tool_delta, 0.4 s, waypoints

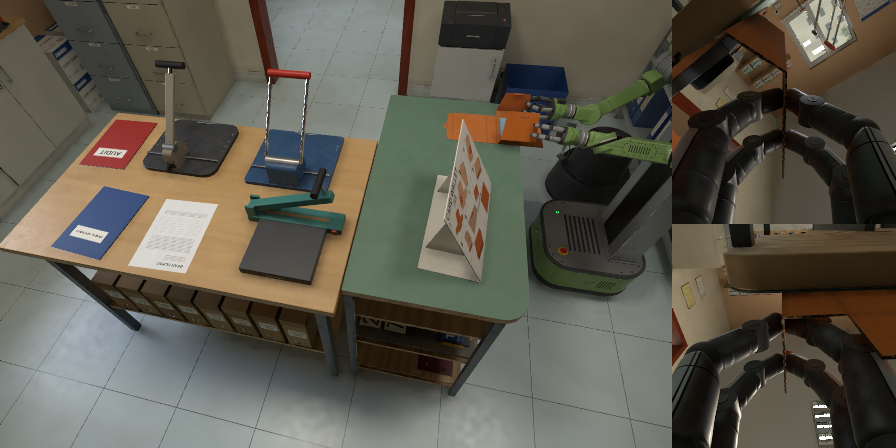R 735 1041 1374, -98 -8 20, -20 0 -98, 0, tips 18 -5 145, 18 6 145, -18 6 146, -18 -5 146. L 695 1003 1176, -96 -9 25, -16 -57 -80, 0, tips 18 6 146, 18 -6 146, -18 -6 146, -18 6 145. Base. Camera 1075, -5 79 61, 100 6 0

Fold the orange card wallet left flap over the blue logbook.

R500500501500501501500t500527482i500460468m500459468r500541468 L497482499504500534500t500478487i500531480m500531480r500472483 B501501500
